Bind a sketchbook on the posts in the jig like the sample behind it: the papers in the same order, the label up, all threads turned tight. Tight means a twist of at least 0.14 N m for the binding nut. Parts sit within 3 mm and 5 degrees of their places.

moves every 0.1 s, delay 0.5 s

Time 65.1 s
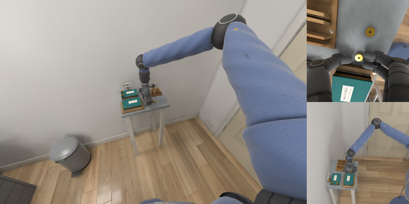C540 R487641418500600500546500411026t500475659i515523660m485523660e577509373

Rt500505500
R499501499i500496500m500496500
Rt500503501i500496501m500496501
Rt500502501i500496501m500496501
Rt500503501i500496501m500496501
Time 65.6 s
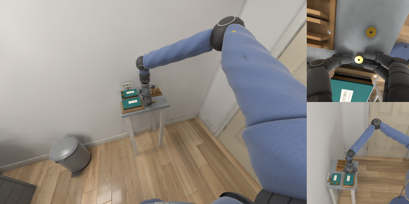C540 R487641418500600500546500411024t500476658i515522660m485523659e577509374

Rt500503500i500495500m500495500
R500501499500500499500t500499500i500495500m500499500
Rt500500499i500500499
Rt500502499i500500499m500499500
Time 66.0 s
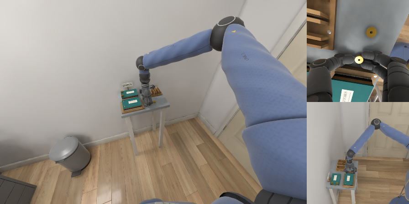C540 R487641418500600500546500411015t500480658i515518660m485518660e577509374

Rt500503499m500499500
Ri500499500
Rm500498500
hold
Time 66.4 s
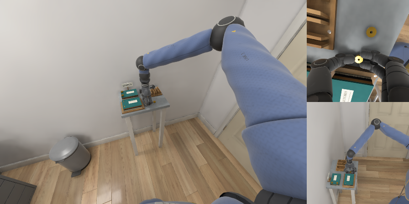C540 R487641418500600500546500411011t500481658i515514660m485515660e576509374

hold
R500498499
R500496499
R499491500
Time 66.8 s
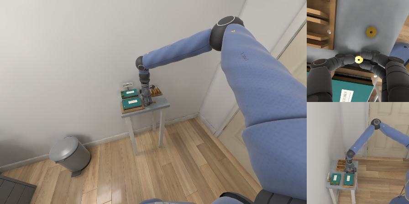C540 R487642418500600500546500411010t500482658i515514659m485515659e576509374

R499486500i500498499
R499478499i500498500
R499473498500499500500
R496470497500494500500e498481494
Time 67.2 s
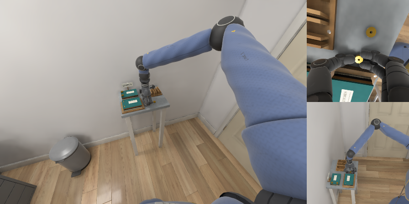C540 R487641418500600500546500411010t500482658i515514660m485515660e576509373

R492471495500487500500t500501500
R486478491500476500500
R482487488500466499500
R478494486500458499500t500503499i500498499m500497499
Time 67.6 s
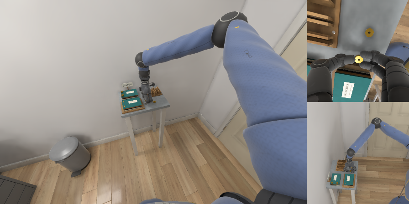C540 R487633418500600500546500411010t500482658i515514660m485515660e577505372

R475497485500453500500e474485496
R474499485500450500500e473484495
R474499485500450500500e472485494
R474499484500450500500e472487494
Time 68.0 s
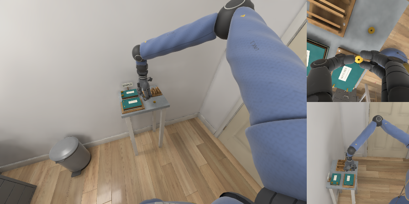C540 R482624415500600500573500432010t500482658i515514660m485515660e573496369

R475499484500450500500e472487493
R475499484500450500500e471486492
R475499484500450500500e470487491
R474499485500450500500e469487490
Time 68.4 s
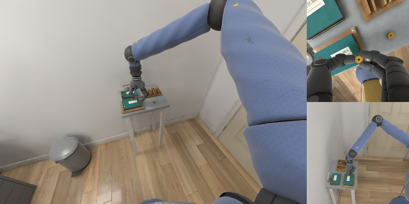C540 R471624409500600500600500498010t500482658i515514660m485515660e561488367

R475499485500452500500e470488489
R480499488500461500500e476490491
R486499491500472501500e483494494
R492499495500486501500e491498497
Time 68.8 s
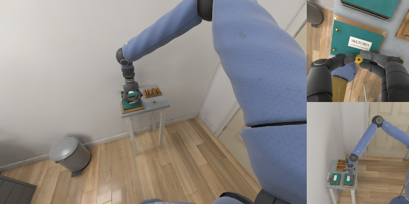C540 R460625403500600500575500567010t500482658i515514660m485515660e548481363

R497499497500496500500e497502500
hold
hold
R497500499
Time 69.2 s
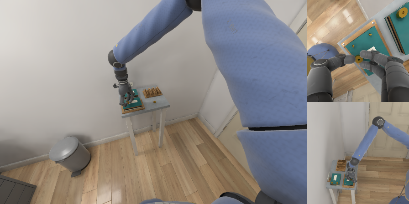C540 R452625398500600500525500597010t500482658i515514660m485515660e538476358

R494502498
R489504497
R487505497500500500500
R489505497i500497498
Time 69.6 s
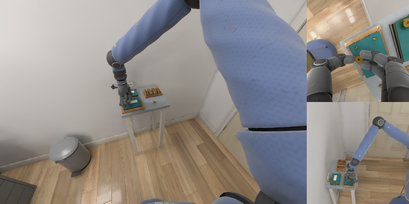C540 R451625397500600500521500598010t500482658i515514660m485515660e537475358

R493505498
R496505498
R498505498
R499505499
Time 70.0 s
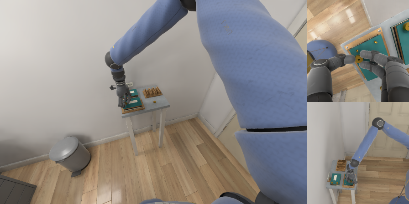C540 R447627397500600500521500598010t500482658i515514660m485515660e534477358

R500504499
R500503499
R499501499
R499500499
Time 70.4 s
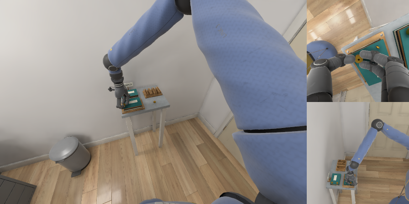C540 R446629396500600500521500598009t500482658i515514660m485515660e532479359

hold
hold
R499499499500522500500t500503499m500496498
R499498500500544500500t500505498i500496498m500495497
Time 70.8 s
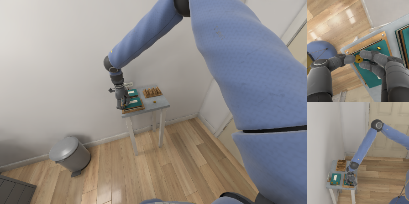C540 R446631396500600500521500598009t500482658i515513659m485515660e531480360

R499498500500552500500m500494497
R500498500500552500500
R499498499500552500500t500506498e511521512
R499498499500552500500
R499499499500551500500
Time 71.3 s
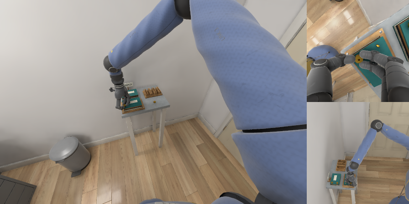C540 R446631396500600500559500581009t500482659i515513659m485514660e534484362

R500499500500551500500
R501499500500552500500e508522510
R500499499500552500500
R500498499500551500500
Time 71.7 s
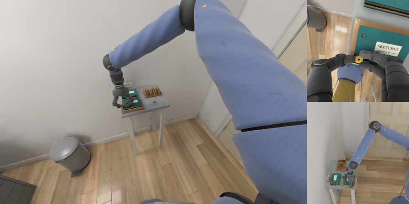C540 R446631397500600500597500526008t500483659i515513659m485514660e540492367

R500499498500550500500e505519507
R500499498500550499500
R500499498500550499500
R500499497500549500500
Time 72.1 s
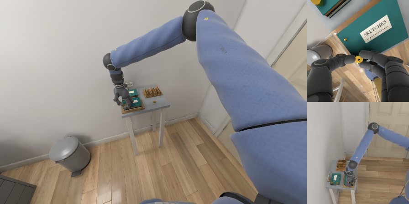C540 R446631397499600500587500451008t500483659i515513659m485514660e545501372

R500499497500549500500e504517505
R500499497500549500500
R499499497500549500500
R499499497500549500500
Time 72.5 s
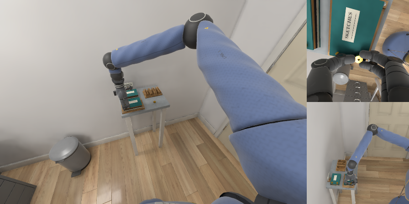C540 R446631397500600500530500405008t500483659i515513659m485514660e547509374

R499499497500549500500e500517504
R498499497500549500500
R498499497500547500500
R499499497500545500500e499512502
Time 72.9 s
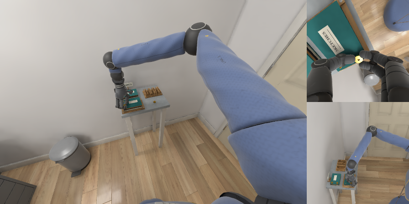C540 R447630397500600500458500409008t500482659i515513659m485514660e550516376

R498499497500544500500e497496499
R498499497500543500500e497495499
R498498498500543500500
R498499498500544500500t500506496i500497499e500511502
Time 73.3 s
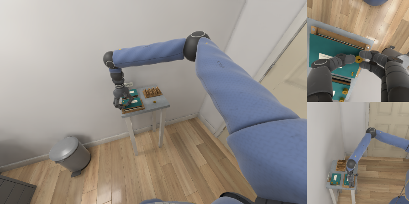C540 R447631397500600500405500468008t500483659i515513659m485514660e551523378

R498499498500544500500e498496499
R498499498500544500500
R498498498501545500500e499506501
R498499499500548500500
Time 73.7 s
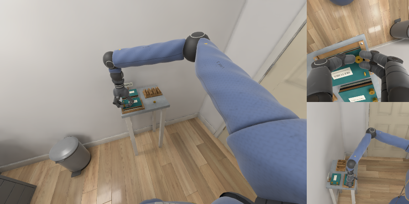C540 R446631396500600499405500532008t500483659i515513659m485514660e551523378

R498499499500538500500
R499499499500519500500
R499498499
hold
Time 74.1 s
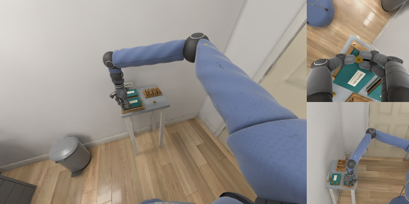C540 R446631396500600500439500579008t500483659i515513659m485514660e551524378

hold
Rt500503498i500498499m500498499
Rt500500499i500499500m500499500
Rt500499500i500502500m500501500
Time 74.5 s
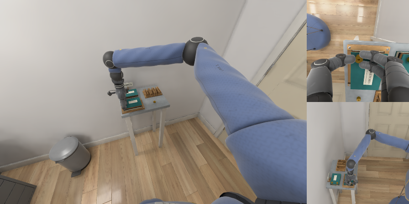C540 R446631396500600500470500595008t500483659i515513659m485514660e551527379

Rt500498500i500503500m500503500
Rt500496500i500504500m500504500
Rt500494500i500507500m500506500
Rt500497500m500505500
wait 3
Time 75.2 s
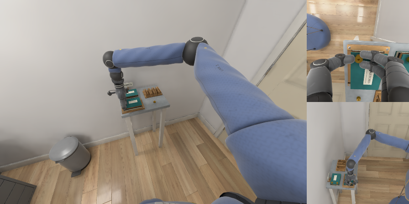C540 R446630396500600500469500595013t500480659i515515660m485516660e551527379

R500499499500489500500
R500497499500469500500e498489498
R500496500500456500500
R500496499500451500500
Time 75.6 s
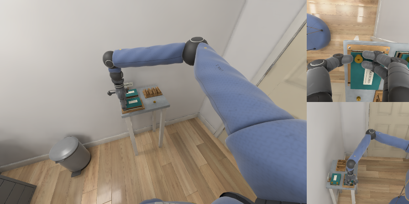C540 R446630396500600500469500595022t500476659i515521660m485522660e551527379

R500498499500451500500
R499498500501451500500e496486497
R500499500501451500500
R499498500500451500500e495484496
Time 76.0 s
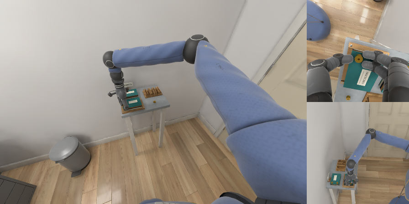C540 R446630396500600499429500570023t500476659i515521660m485522660e551523378

R499498499500451500500
R499498499500450499500
R499499500500451500500e493485495
R499499500500451500500
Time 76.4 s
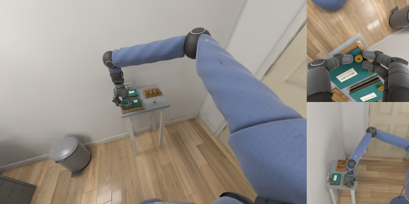C540 R446630396500600500401500513023t500476659i515521660m485522660e550517377

R499498500500450500500
R499499499500449500500e492484494
R498499499501449500500
R499498498501449500500
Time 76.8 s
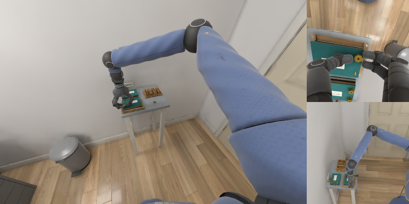C540 R446630397500600500423500436023t500476659i515521660m485522660e548509374

R499498499500449500500e491483492
R499499500500449500500
R498498499500449500500
R499498498500449500500e488482491
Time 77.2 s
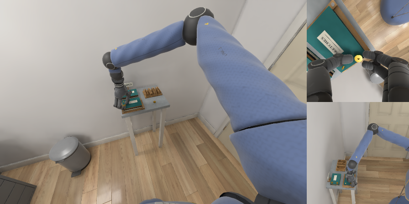C540 R446630397500600500479500402023t500476659i515521660m485522660e545501372

R499499498500449500500
R499499499501448500500
R499499498501447500500e486482488
R499498499500447500500
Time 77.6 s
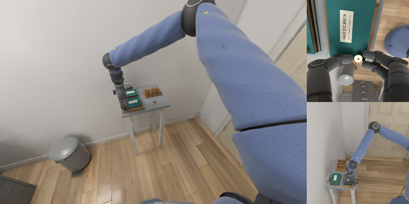C540 R446630397500600500553500415023t500476659i515521660m485522660e541493368

R499498498500447500500
R500498498500446500500e483483486
R500499499500446500500
R500500498500447500500
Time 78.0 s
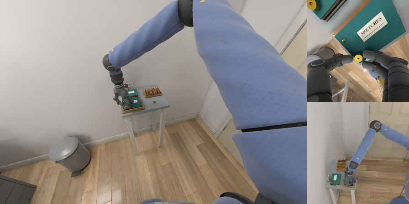C540 R446630397500600500597500477023t500477659i515521660m485522660e535484363

R500501498500447500500
R500500499500446500500e478487484
R499501499500458500500
R499504499501480500500e495503500
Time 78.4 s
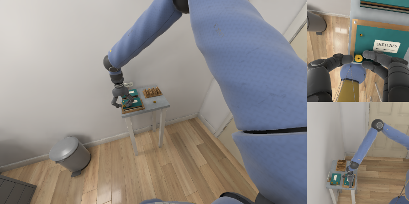C540 R446630396500600500578500562023t500477659i515521660m485522660e528476356

R500505499e504510508
R501502500500500500500e504508507
Re500505504
hold
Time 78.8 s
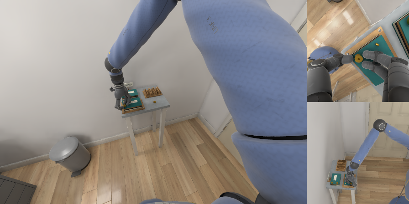C540 R446631396500600500525500597023t500477659i515521660m485522660e520470350

Ri500501501m500500501
R499499499t500506501i500496501m500496501
R499497499e505504504
R499496498t500505500i500495500m500495500e506505505
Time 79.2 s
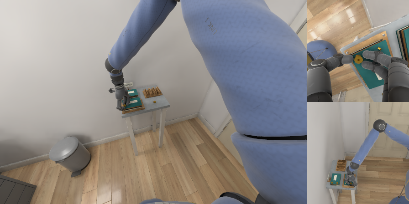C540 R446632396500600500521500598022t500477658i515521660m485522660e521472351

R500497499t500498500i500494500m500494500
Ri500495500m500495500
Rt500498499i500500499m500495500
Rt500501499i500499499m500499499
